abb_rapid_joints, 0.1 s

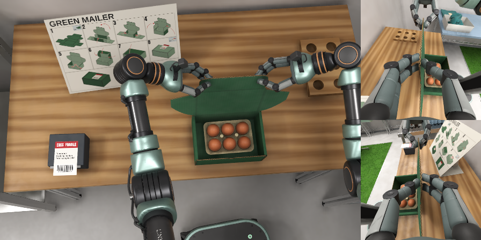R joints 32 10 78 69 -96 22, 597 -110 303, 10 86 -50, 99 -14 -5, 0, tips 0 -8 145, 12 7 146, -12 6 146. L joints 45 2 56 63 -102 9, 616 52 303, -10 -86 -50, -100 9 5, 0, tips 0 7 145, 12 -8 147, -12 -7 146. Torso joints 850. Base. Camera 215 200 1322, 28 -5 -96, -18 -98 0
T_ROB_R: MoveAbsJ [31.6,10.1,77.7,69.4,-95.7,21.9], vmax, fine, tool0;
T_ROB_R: g_MoveTo 0.0;
T_ROB_R: Set_thumb [0.0,-8.0,144.9];
T_ROB_R: Set_index [11.5,7.2,146.2];
T_ROB_R: Set_middle [-11.5,6.2,146.0];
T_ROB_L: MoveAbsJ [44.9,1.7,56.1,62.6,-101.7,8.8], vmax, fine, tool0;
T_ROB_L: g_MoveTo 0.0;
T_ROB_L: Set_thumb [0.0,7.0,144.9];
T_ROB_L: Set_index [11.5,-8.0,146.9];
T_ROB_L: Set_middle [-11.5,-7.2,146.0];
Set_torso [849.6];
Set_base [0.0,0.0,0.0];

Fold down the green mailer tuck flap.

T_ROB_R: MoveAbsJ [27.5,10.7,83.7,70.3,-96.0,7.7], vmax, fine, tool0;
T_ROB_R: Set_thumb [0.0,7.0,136.8];
T_ROB_R: Set_index [11.5,-3.7,141.5];
T_ROB_R: Set_middle [-11.5,-5.3,140.4];
T_ROB_L: MoveAbsJ [39.8,2.2,64.5,63.6,-103.6,-4.3], vmax, fine, tool0;
T_ROB_L: g_MoveTo 0.5;
T_ROB_L: Set_thumb [0.0,-7.7,136.9];
T_ROB_L: Set_index [11.5,6.2,140.5];
T_ROB_L: Set_middle [-11.5,3.7,140.8];
Set_base [0.1,0.0,0.0];
